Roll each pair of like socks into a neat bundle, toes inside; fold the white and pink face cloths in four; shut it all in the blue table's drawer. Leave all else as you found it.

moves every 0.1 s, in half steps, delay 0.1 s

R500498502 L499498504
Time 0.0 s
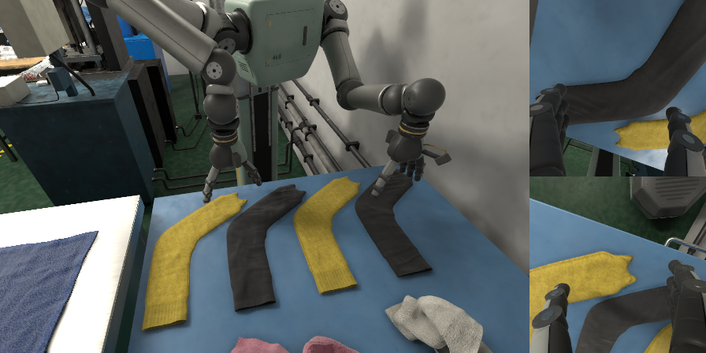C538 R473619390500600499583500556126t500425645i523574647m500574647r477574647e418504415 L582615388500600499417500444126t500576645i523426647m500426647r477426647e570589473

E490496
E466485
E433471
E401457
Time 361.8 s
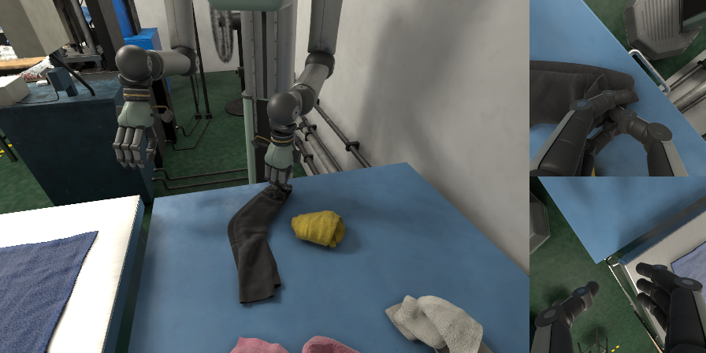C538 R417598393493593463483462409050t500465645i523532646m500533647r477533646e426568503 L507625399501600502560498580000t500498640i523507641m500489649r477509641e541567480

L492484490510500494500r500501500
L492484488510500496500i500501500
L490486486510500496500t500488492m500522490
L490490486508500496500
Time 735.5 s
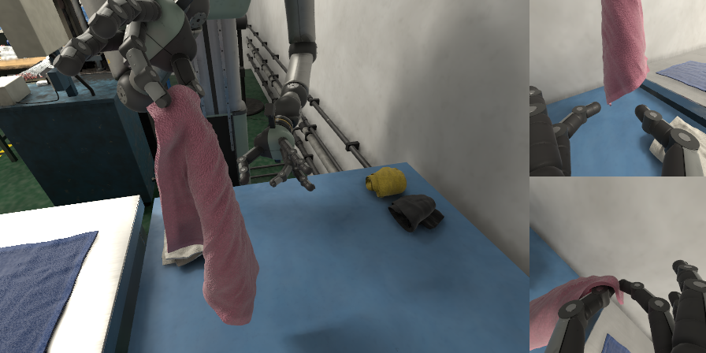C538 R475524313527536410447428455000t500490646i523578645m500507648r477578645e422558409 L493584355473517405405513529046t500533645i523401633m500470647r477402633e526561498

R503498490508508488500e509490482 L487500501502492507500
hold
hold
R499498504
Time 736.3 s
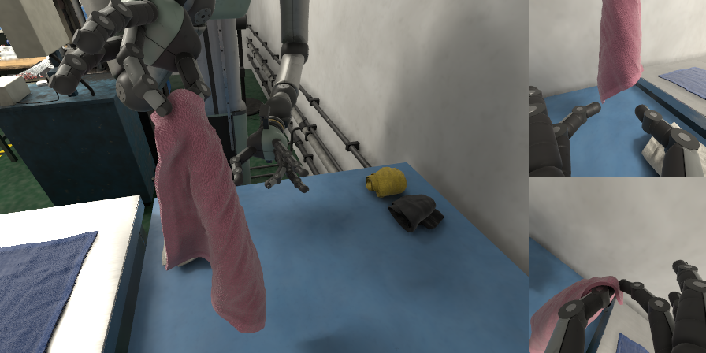C538 R476524311525538411440434455000t500490646i523578645m500507648r477578645e423557407 L492585355477517404404508525046t500533645i523401633m500470647r477402633e523561498

hold
hold
hold
hold
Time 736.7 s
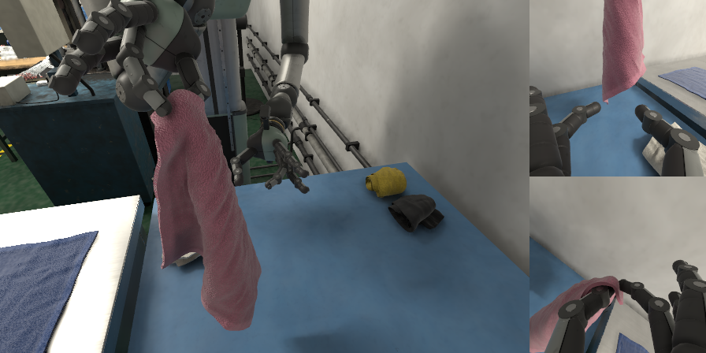C538 R476524311525538411440434455000t500490646i523578645m500507648r477578645e423557407 L492585355477517404404509525046t500533645i523401633m500470647r477402633e523561498

hold
hold
hold
hold
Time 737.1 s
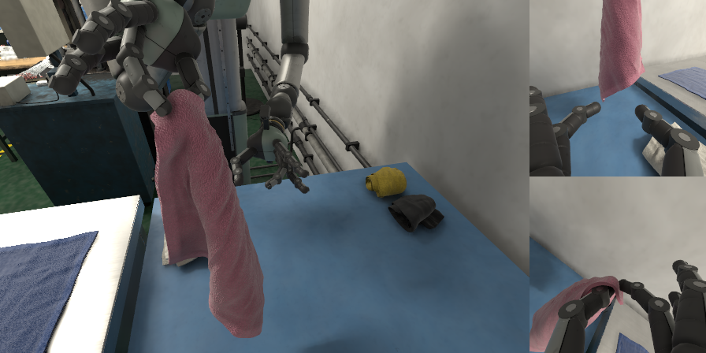C538 R476524311525538411440434455000t500490646i523578645m500507648r477578645e423557407 L492585355477517404404509525046t500533645i523401633m500470647r477402633e523561498

hold
hold
hold
hold
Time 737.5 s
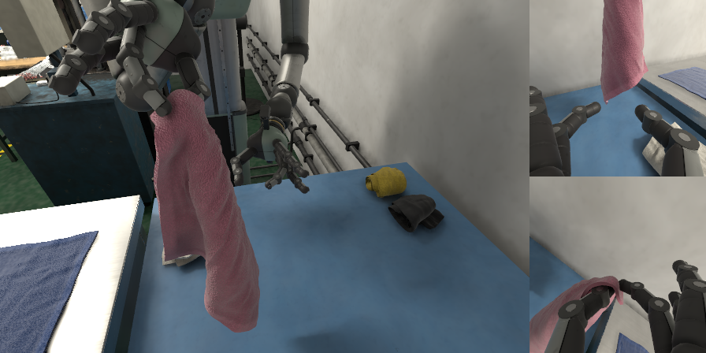C538 R476524311525538411440434455000t500490646i523578645m500507648r477578645e423557407 L492585355477517404404509525046t500533645i523401633m500470647r477402633e523561498

hold
hold
hold
hold
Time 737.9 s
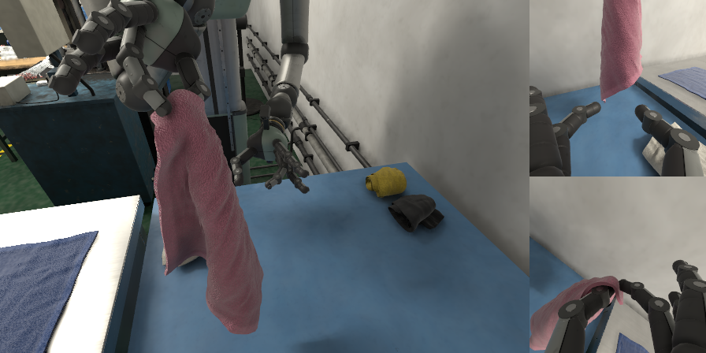C538 R476524311525538411440434455000t500490646i523578645m500507648r477578645e423557407 L492585355477517404404509525046t500533645i523401633m500470647r477402633e523561498

hold
hold
hold
hold
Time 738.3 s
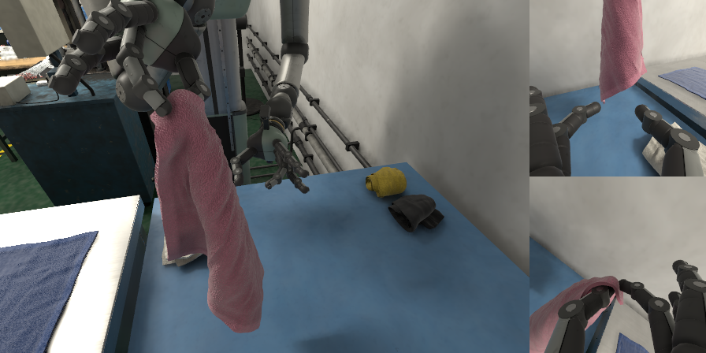C538 R476524311525538411440434455000t500490646i523578645m500507648r477578645e423557407 L492585355477517404404509525046t500533645i523401633m500470647r477402633e523561498

hold
hold
hold
hold
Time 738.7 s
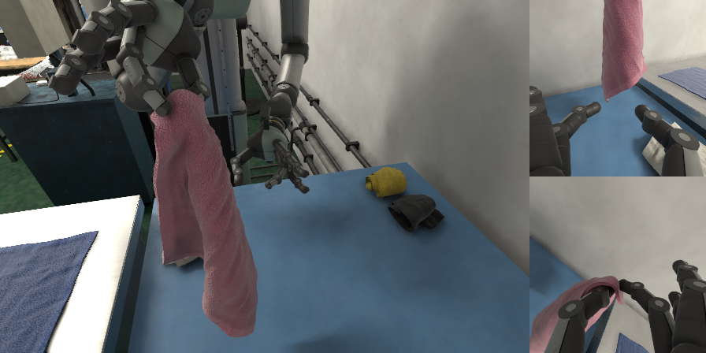C538 R476524311525538411440434455000t500490646i523578645m500507648r477578645e423557407 L492585355477517404404509525046t500533645i523401633m500470647r477402633e523561498

hold
hold
hold
hold
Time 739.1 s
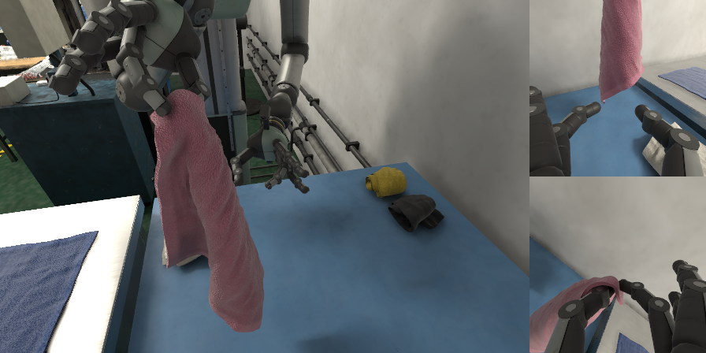C538 R476524311525538411440434455000t500490646i523578645m500507648r477578645e423557407 L492585355477517404404509525046t500533645i523401633m500470647r477402633e523561498

hold
hold
hold
hold
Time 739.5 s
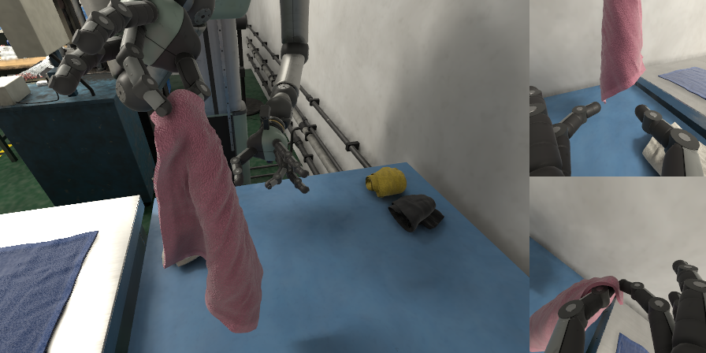C538 R476524311525538411440434455000t500490646i523578645m500507648r477578645e423557407 L492585355477517404404509525046t500533645i523401633m500470647r477402633e523561498

hold
hold
hold
hold
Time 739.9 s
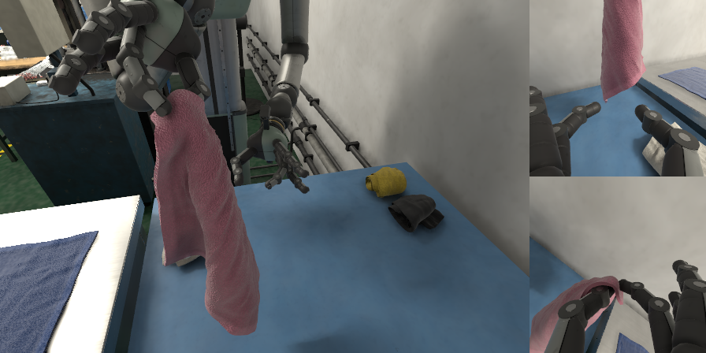C538 R476524311525538411440434455000t500490646i523578645m500507648r477578645e423557407 L492585355477517404404509525046t500533645i523401633m500470647r477402633e523561498

hold
hold
hold
hold
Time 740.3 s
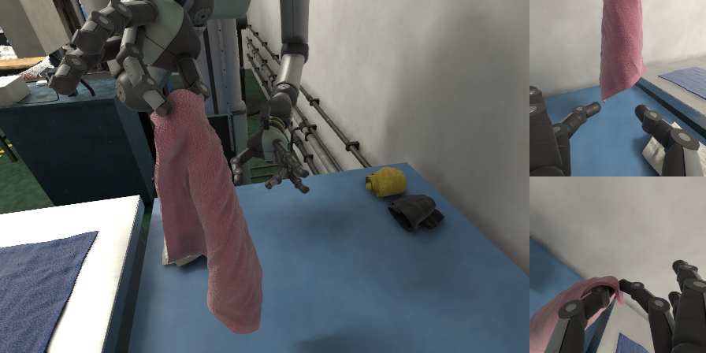C538 R476524311525538411440434455000t500490646i523578645m500507648r477578645e423557407 L492585355477517404404509525046t500533645i523401633m500470647r477402633e523561498

hold
hold
hold
hold
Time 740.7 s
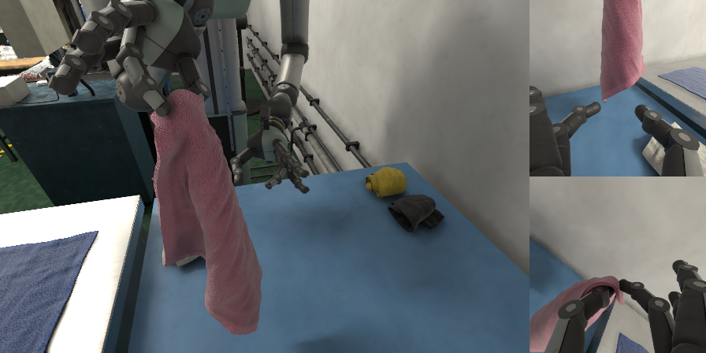C538 R476524311525538411440434455000t500490646i523578645m500507648r477578645e423557407 L492585355477517404404509525046t500533645i523401633m500470647r477402633e523561498

hold
hold
hold
hold
hold
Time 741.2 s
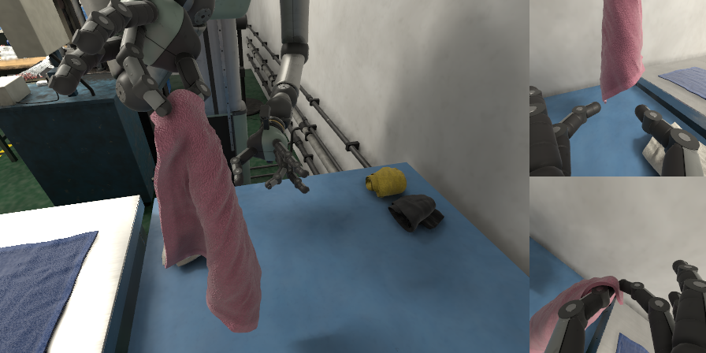C538 R476524311525538411440434455000t500490646i523578645m500507648r477578645e423557407 L492585355477517404404509525046t500533645i523401633m500470647r477402633e523561498

hold
hold
hold
hold
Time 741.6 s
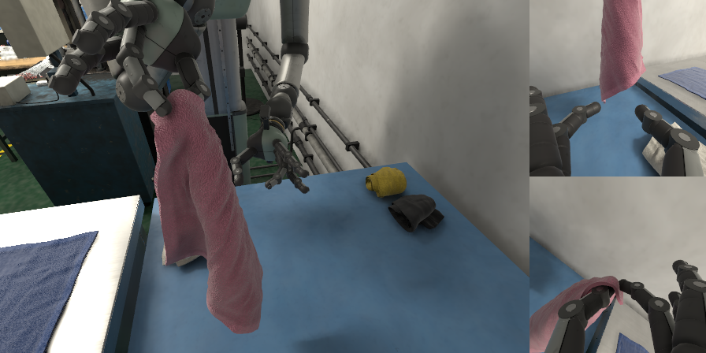C538 R476524311525538411440434455000t500490646i523578645m500507648r477578645e423557407 L492585355477517404404509525046t500533645i523401633m500470647r477402633e523561498

hold
hold
R497496503496494514500
R497496503493488527500
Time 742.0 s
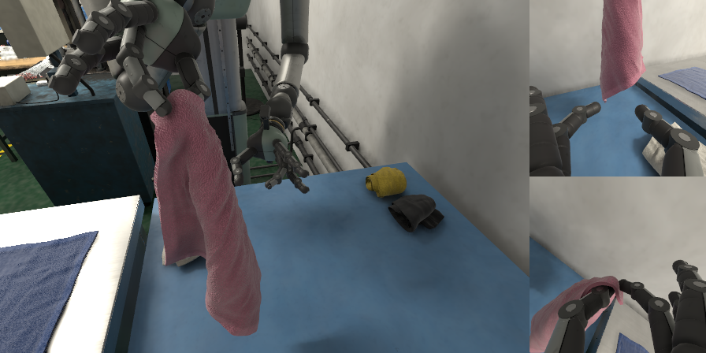C538 R476524311525538411443431455000t500490646i523578645m500507648r477578645e423557406 L492585355477517404404509525046t500533645i523401633m500470647r477402633e523561498

R497496505491484533500
R495496505491484535500e488498491
R497496505489484534500e499500502
R497496505489486532500e509502511
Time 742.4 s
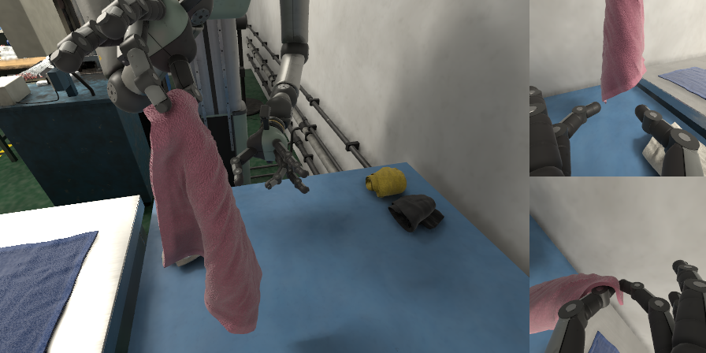C538 R475524311526538411468416455000t500490646i523578645m500507648r477578645e420556404 L492585354477517404404509525046t500533645i523401633m500470647r477402633e523561498

R497496505491486533500e512502509
R498496506491486533500
R497498505491486533500e507500504
R495496503491486533500e509502506
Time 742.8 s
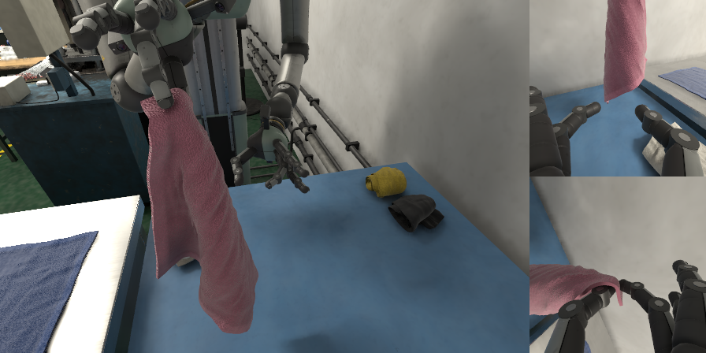C538 R475523312526538411494409460000t500490646i523578645m500507648r477578645e422557405 L492585355477517404404509525046t500533645i523401633m500470647r477402633e523561498

R496496505491486533500e506500502
R497496505489486534500e507502506
R497496505489486534500
R497496505491486533500e502500501
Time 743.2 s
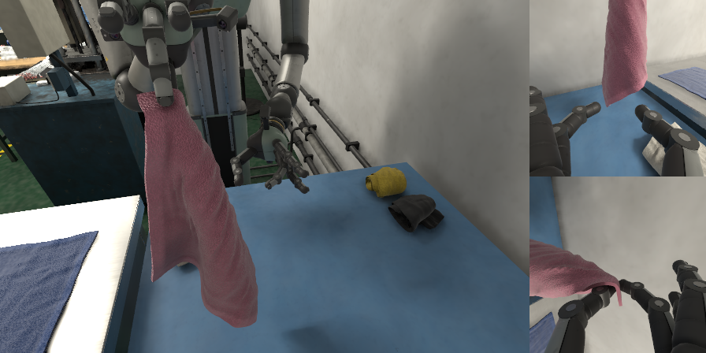C538 R475523312525537411522408468000t500490646i523578645m500507648r477578645e423557406 L492585355477517404404509525046t500533645i523401633m500470647r477402633e523561498

R495496505491486533500e507500506
R495496505491486533500
R497496505491486535500e499500498
R497496503491486535500e504500501
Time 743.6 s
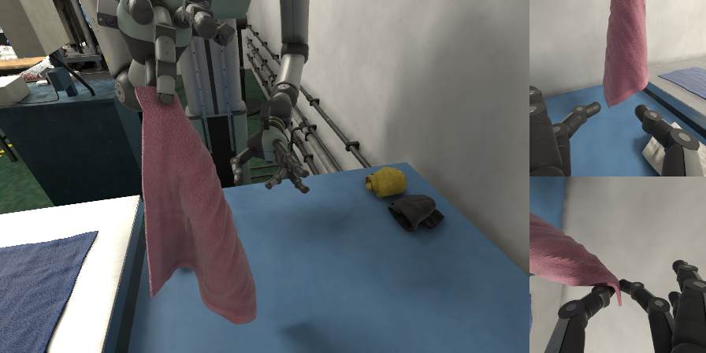C538 R474522313525537411548415478000t500490646i523578645m500507648r477578645e423557406 L492585355477517404404509525046t500533645i523401633m500470647r477402633e523561498

R497496505491486533500e507500504
R497496505491486533500
R497496505491486535500e501500498
R495496505491486535500
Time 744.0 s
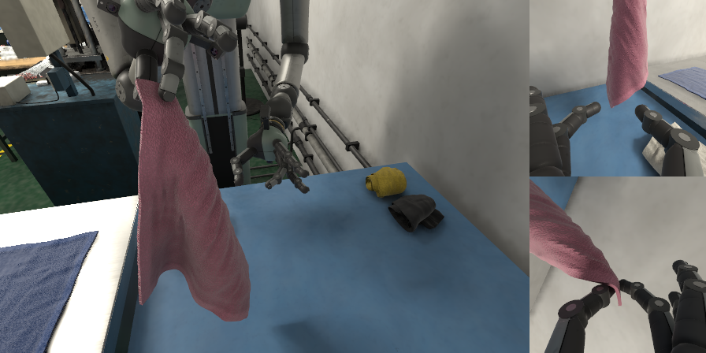C538 R474522313525537411570429490000t500490646i523578645m500507648r477578645e424556406 L492585355477517404404509525046t500533645i523401633m500470647r477402633e523561498

R497496505491486533500e504500501
R497496503491486533500
R497496505491486535500e504500501
R495496505491486535500
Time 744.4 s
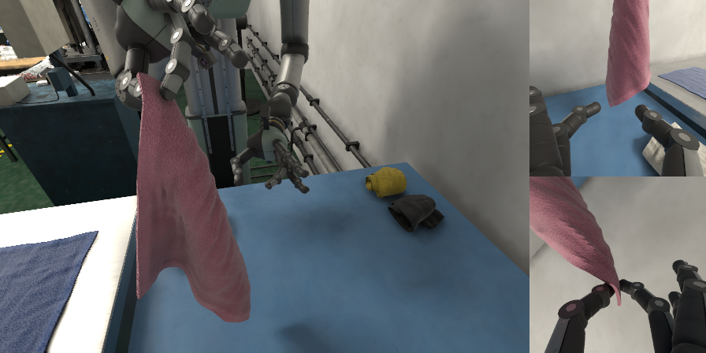C538 R473522314525538411586449502000t500491646i523578645m500507648r477578645e424556406 L492585355477517404404509525046t500533645i523401633m500470647r477402633e523561498

R497496505491486535500e501500498
R497496505491486533500
R497496505491486533500e504500501
R497496505491486535500
